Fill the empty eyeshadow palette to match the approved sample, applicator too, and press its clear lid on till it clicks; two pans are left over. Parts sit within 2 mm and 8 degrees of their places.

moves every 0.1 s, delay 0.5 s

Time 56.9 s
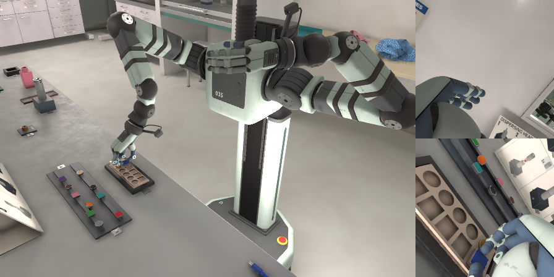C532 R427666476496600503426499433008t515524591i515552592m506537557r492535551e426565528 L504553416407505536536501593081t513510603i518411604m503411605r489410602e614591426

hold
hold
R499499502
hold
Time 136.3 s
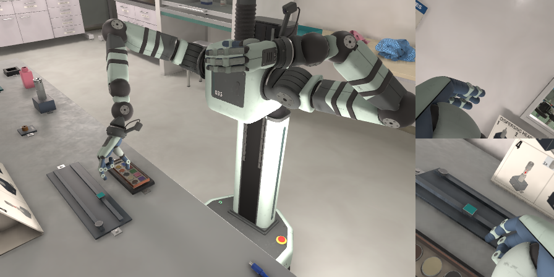C532 R424663460527592472426502433046t515499601i513579602m505537562r492534555e418573542 L504553417407505536536501593081t513510603i518411604m503411605r489410602e613591427

R503488504500500502500t497498499
R501479503501500501500t498497499e504488506
R502471507502500500500t501496499
R504467514503500500500t502496500
R508466522504500499500
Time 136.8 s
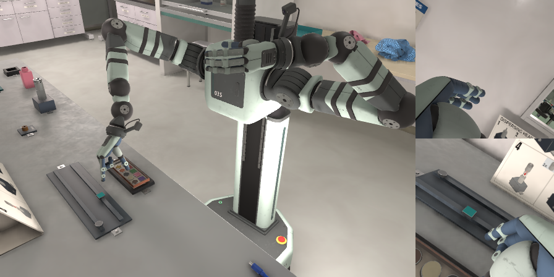C532 R424662460526593473426501433048t513499606i513584605m505537562r492534555e418572542 L503553416407505536536501593081t513510603i518411604m503411605r489410602e613591427

R509467528505500499500
R509471528505500499500t501500500
R509477525504500499500
R506483519503500499500
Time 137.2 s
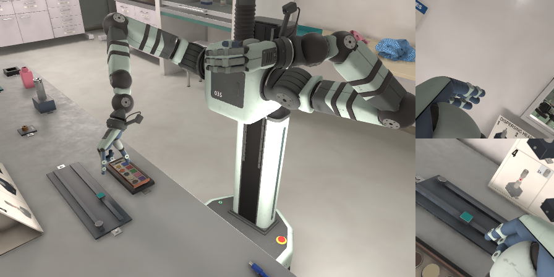C532 R425653462526593475426502433052t511496605i513584605m505537562r492534555e421564547 L503553416407505536536501593081t513510603i518411604m503411605r489410602e613591427

R504488513503499499500
R502494507
R501498503
hold
